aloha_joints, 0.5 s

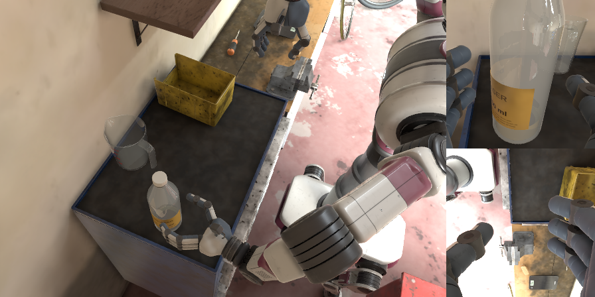R joints 152 -12 49 69 -14 -84 47, 433 91 403, 0 -1 -100, 100 7 0, 53, tips 0 -36 145, 23 35 146, 0 35 146, -23 35 146. L joints 119 57 -11 107 114 -79 -97, 527 467 114, 98 -18 0, -18 -98 0, 91, tips 0 55 146, 23 -54 147, 0 -54 147, -23 -54 147. Torso joints 336. Camera 326 771 957, 17 -53 -83, -92 -38 5
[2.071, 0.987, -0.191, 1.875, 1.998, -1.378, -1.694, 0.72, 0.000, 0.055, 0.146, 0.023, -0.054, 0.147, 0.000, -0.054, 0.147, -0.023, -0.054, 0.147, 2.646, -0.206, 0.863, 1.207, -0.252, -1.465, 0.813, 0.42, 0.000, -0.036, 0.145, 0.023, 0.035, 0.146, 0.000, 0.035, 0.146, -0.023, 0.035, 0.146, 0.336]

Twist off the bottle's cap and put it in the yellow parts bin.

[2.004, 0.933, -0.083, 1.800, 2.065, -1.320, -1.668, 0.57, 0.000, 0.050, 0.145, 0.023, -0.045, 0.146, 0.000, -0.045, 0.146, -0.023, -0.040, 0.147, 2.601, -0.238, 0.859, 1.151, -0.263, -1.467, 1.152, 0.43, 0.000, -0.036, 0.145, 0.023, 0.035, 0.146, 0.000, 0.035, 0.146, -0.023, 0.035, 0.146, 0.337]
